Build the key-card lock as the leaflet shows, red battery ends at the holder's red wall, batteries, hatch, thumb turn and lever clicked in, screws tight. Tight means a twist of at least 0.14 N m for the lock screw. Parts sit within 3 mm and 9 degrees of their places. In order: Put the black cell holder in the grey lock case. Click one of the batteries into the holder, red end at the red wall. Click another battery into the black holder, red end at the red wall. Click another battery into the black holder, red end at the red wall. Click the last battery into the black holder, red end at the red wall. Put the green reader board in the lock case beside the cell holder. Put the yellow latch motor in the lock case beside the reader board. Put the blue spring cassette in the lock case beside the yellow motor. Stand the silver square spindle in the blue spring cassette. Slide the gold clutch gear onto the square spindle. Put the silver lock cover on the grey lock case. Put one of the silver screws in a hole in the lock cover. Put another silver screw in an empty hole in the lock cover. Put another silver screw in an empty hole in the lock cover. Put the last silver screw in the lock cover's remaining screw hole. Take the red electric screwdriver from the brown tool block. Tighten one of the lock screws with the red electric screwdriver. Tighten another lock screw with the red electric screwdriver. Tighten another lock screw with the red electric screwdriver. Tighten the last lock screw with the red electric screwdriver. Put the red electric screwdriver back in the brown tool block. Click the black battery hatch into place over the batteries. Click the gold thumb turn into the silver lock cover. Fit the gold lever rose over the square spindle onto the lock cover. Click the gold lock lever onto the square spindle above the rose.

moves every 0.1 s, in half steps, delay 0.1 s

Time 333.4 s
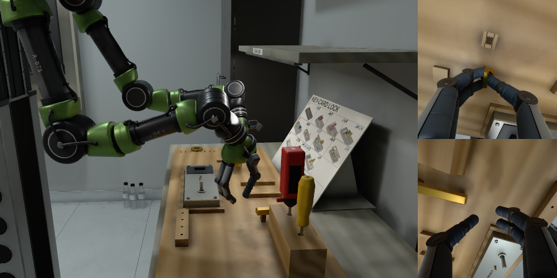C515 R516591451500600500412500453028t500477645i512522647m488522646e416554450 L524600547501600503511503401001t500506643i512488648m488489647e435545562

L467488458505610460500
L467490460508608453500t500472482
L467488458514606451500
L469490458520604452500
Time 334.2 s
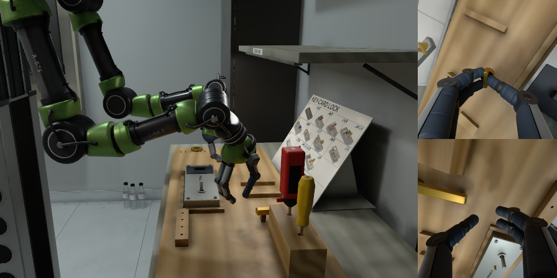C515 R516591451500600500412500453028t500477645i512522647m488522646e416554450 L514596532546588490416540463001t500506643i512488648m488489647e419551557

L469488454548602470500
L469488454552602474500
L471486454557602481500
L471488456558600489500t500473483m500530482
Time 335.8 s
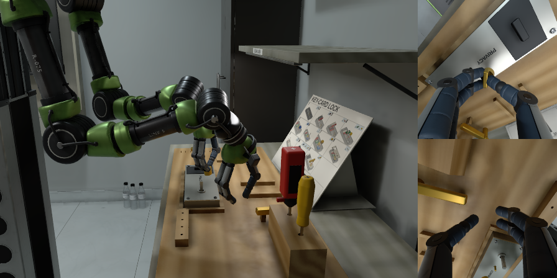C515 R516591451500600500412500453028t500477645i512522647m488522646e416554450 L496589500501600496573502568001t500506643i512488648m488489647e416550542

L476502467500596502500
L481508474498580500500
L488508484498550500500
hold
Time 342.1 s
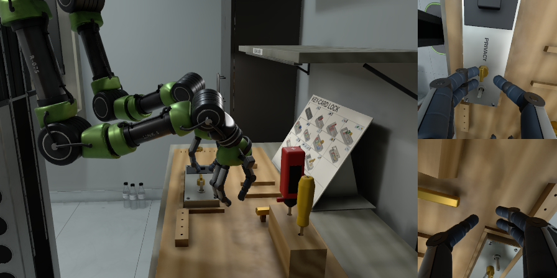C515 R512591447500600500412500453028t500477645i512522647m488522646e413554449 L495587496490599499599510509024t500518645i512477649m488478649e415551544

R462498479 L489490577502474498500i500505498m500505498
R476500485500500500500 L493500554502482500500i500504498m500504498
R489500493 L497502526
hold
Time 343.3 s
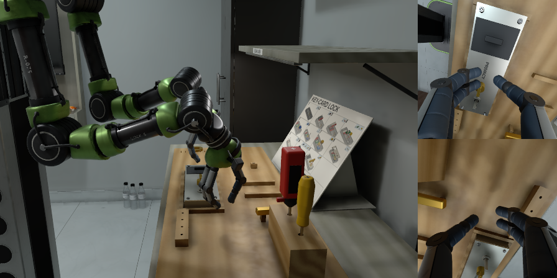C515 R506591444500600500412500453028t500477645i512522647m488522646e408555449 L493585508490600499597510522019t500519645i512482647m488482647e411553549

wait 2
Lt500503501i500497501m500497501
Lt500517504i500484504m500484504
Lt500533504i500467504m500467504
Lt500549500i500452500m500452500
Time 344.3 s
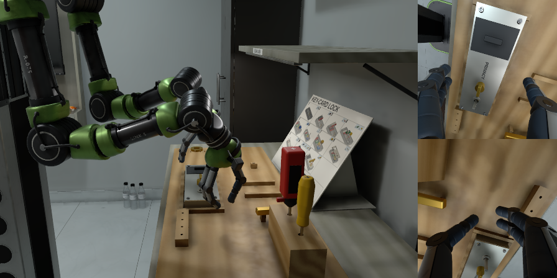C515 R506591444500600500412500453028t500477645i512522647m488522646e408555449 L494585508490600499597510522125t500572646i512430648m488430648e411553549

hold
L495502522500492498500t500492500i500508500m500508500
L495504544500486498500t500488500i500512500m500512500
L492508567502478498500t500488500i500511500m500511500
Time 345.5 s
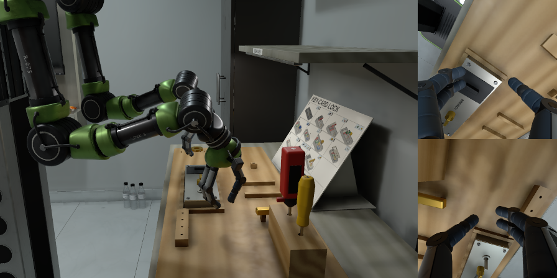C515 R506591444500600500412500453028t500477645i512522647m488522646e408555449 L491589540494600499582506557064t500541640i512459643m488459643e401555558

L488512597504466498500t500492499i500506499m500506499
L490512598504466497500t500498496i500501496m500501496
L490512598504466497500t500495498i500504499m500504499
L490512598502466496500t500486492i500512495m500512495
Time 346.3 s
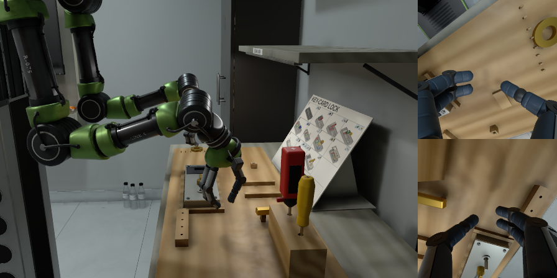C515 R506591444500600500412500453028t500477645i512522647m488522646e408555449 L488594574497600499552503585042t500530630i512471631m488471631e396555561

L488514597502468496500
L488514595502468496500m500499500
L491514590502468498500
L492514582502470498500
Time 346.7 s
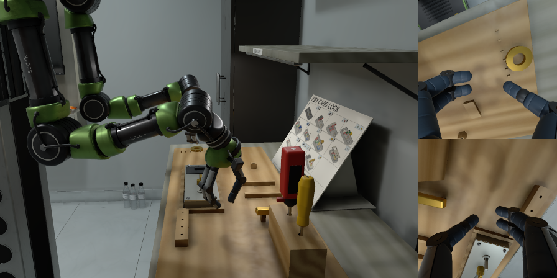C515 R506591444500600500412500453028t500477645i512522647m488522646e408555449 L486597590499600499534501594045t500532629i512470631m488469631e396555562

L493514572502474498500
L493520560502478498500
L494522548502484498500
L494516530500490498500
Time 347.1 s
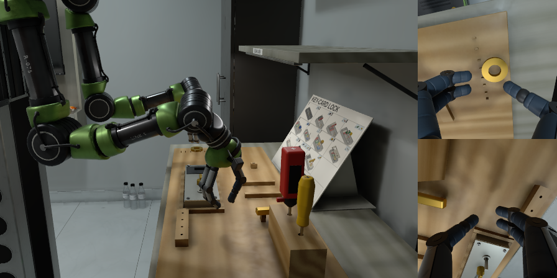C515 R506591444500600500412500453028t500477645i512522647m488522646e408555449 L485600603500600499519501598046t500532629i512470631m488469631e399555563

hold
L498500504500498500500
hold
hold
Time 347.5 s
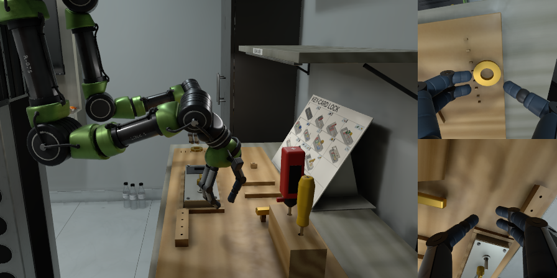C515 R506591444500600500412500453028t500477645i512522647m488522646e408555449 L485601605500600499516500599046t500532629i512470631m488469631e399555564

hold
hold
L498500498
hold
hold
L500498498
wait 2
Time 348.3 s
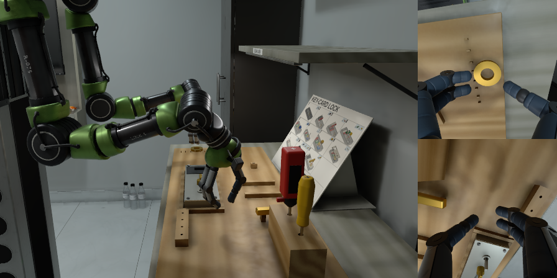C515 R506591444500600500412500453028t500477645i512522647m488522646e408555449 L485602605500600500516500599046t500532629i512470631m488469631e399555564

hold
L498512500
L498526502
L498534502
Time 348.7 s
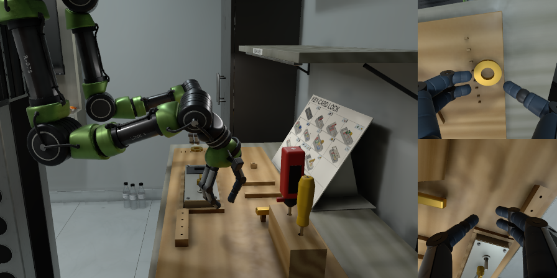C515 R506591444500600500412500453028t500477645i512522647m488522646e408555449 L485603605500600500516500599046t500532629i512470631m488469631e400555564

L498534500
L498524500
L498516500
L498506500
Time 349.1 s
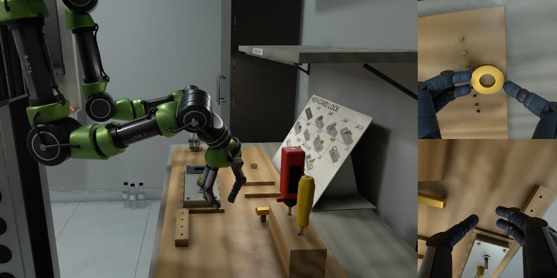C515 R506591444500600500412500453028t500477645i512522647m488522646e408555449 L485608605500600500516500599046t500532629i512470631m488469631e399555564

hold
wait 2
Lt500496500i500504500m500504500
Lt500488500i500511500m500512500
Lt500497499i500502499m500502499
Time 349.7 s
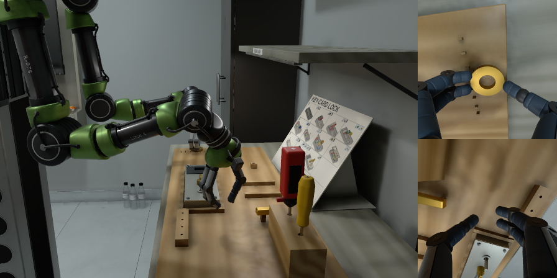C515 R506591444500600500412500453028t500477645i512522647m488522646e408555449 L485609605500600500516500599043t500530629i512471631m488471631e399555564

Lt500495498i500504499m500504499
hold
Lt500493498i500506499m500506499
Lt500493498i500506498m500506498
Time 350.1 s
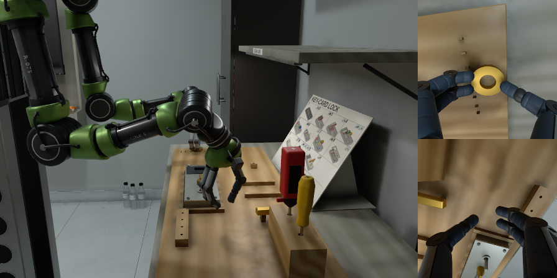C515 R506591444500600500412500453028t500477645i512522647m488522646e408555449 L485609605500600500516500599037t500527629i512473631m488473631e399555564

Li500507498m500507498
Lt500492497i500508497
Lm500508497
Lt500493498i500506498m500506498
L498498500t500498499i500502499m500502499
Lt500501500i500499500m500499500
Lt500502500i500498500m500498500
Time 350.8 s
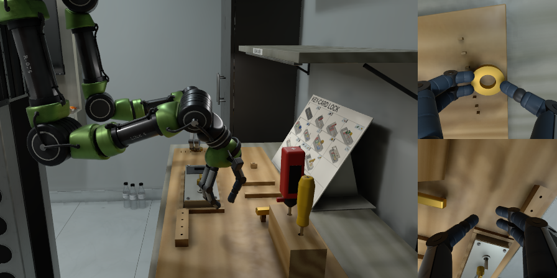C515 R506591444500600500412500453028t500477645i512522647m488522646e408555449 L485608605500600500516500599037t500527629i512473631m488473631e399555564

Lt500504500i500496500m500496500
L498496500t500505500i500495500m500495500
hold
Lm500498500
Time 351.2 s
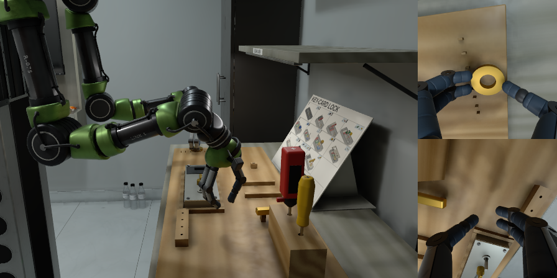C515 R506591444500600500412500453028t500477645i512522647m488522646e408555449 L485608605500600500516500599046t500532629i512469631m488469631e399555564

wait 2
Lt500492500i500508499m500508499
Lt500489500i500512499m500512499
Lt500489500
Lt500499499i500501499m500501499
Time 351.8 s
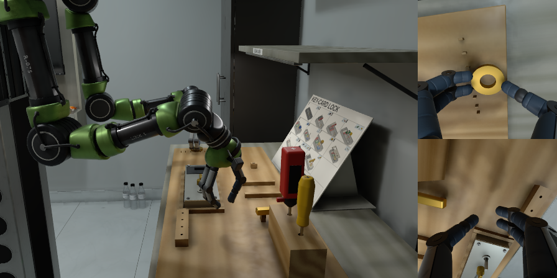C515 R506591444500600500412500453028t500477645i512522647m488522646e408555449 L485608605500600500516500599037t500527629i512473631m488473631e399555564

Lt500495497i500500499m500505497
Lt500491494i500502498m500508496
Lt500489494i500505497m500509496
Lt500488494i500506498m500511496
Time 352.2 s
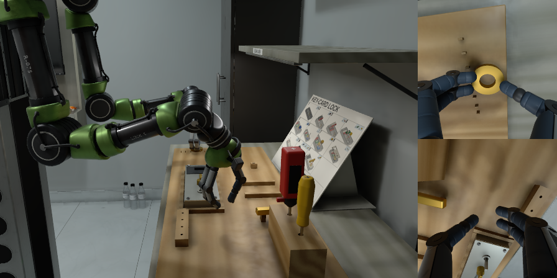C515 R506591444500600500412500453028t500477645i512522647m488522646e408555449 L485608605500600500516500599034t500526629i512477629m488473631e399555564

L498498498t500489495m500512496
hold
hold
Lt500492497m500509497
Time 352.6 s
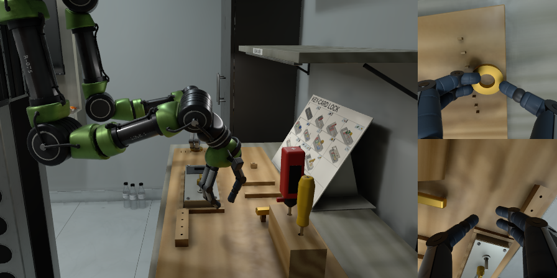C515 R506591444500600500412500453028t500477645i512522647m488522646e408555449 L485608605500600500516500599031t500526628i512483627m488472631e399555564

L498500500t500497499m500503499
Lt500501500i500499500m500499500
Lt500502500i500497500m500498500
Lt500504500i500495500m500496500
Lt500504500i500492501m500496500
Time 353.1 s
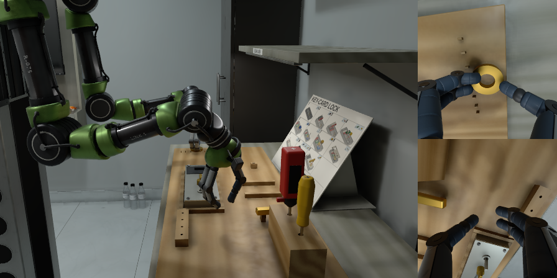C515 R506591444500600500412500453028t500477645i512522647m488522646e408555449 L485608605500600499516500599032t500526629i512482627m488471631e399555564

Lt500504501i500491502m500499500
L498500500i500492503
Li500494502
L498502500
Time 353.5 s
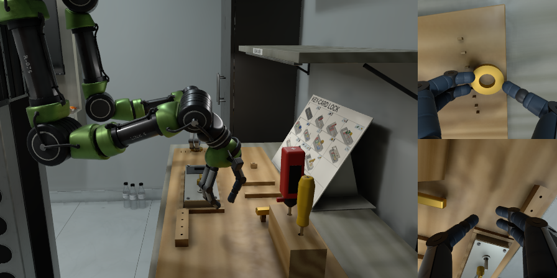C515 R506591444500600500412500453028t500477645i512522647m488522646e408555449 L485608605500600500516500599043t500531629i512473629m488469631e399555564

hold
hold
hold
Lt500496500i500504501m500505500
L498498500t500489500i500511501m500512500
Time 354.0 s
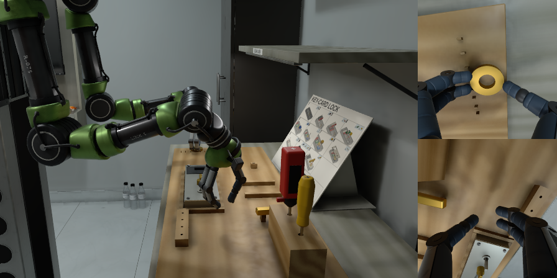C515 R506591444500600500412500453028t500477645i512522647m488522646e408555449 L485609605500600500516500599044t500531630i512470630m488469631e399555564

Lt500497499i500502500m500503499
Lt500494497i500504498m500504498
Lt500491494i500507495m500507495
Lt500490494
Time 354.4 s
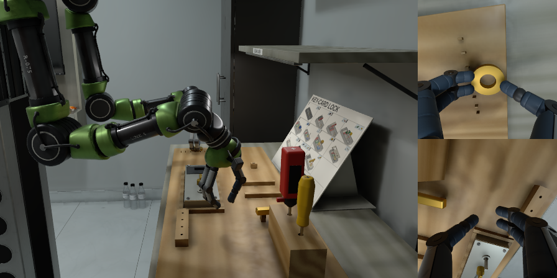C515 R506591444500600500412500453028t500477645i512522647m488522646e408555449 L485609605500600500516500599037t500527629i512473631m488473631e399555564

Lt500488495i500509497m500509497
hold
hold
Li500510497
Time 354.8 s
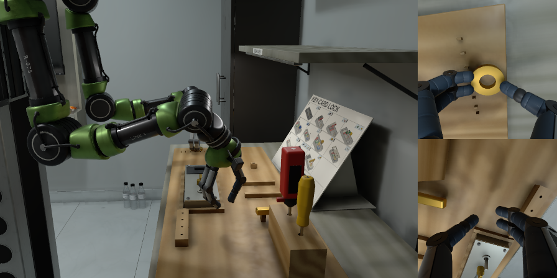C515 R506591444500600500412500453028t500477645i512522647m488522646e408555449 L485609605500600500516500599037t500527628i512473631m488473631e399555564

L498478500
L498440498502502500500
L500400484502508500500
L501376462500516500500
L501378428500524500500
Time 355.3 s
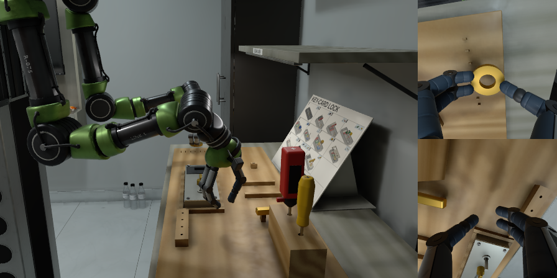C515 R506591444500600500412500453028t500477645i512522647m488522646e408555449 L485601605500600500517500599037t500527629i512473631m488473631e399555564

L503396394500532500500
L504428366500538500500
L506456350498542500500
L507480342498544502500
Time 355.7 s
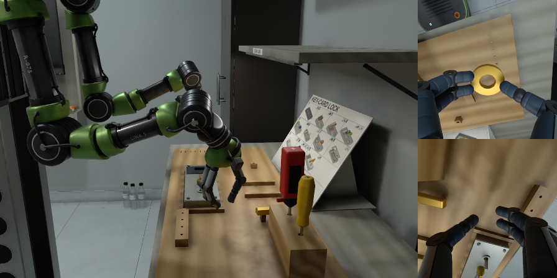C515 R506591444500600500412500453028t500477645i512522647m488522646e408555449 L486582589501600501534499594037t500527629i512473631m488473631e399555562

L506492337498544502500
L506498337498544500500
L506500337498544500500
L508502338498544500500
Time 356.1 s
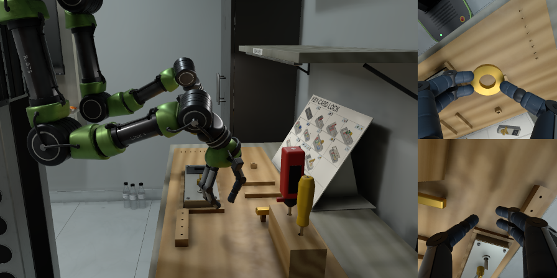C515 R506591444500600500412500453028t500477645i512522647m488522646e408555449 L488579562500600501557499582037t500527629i512473631m488473631e398555560

L508502336498544500500
L508502336498542500500
L508500336498542500500
L508500336498544500500
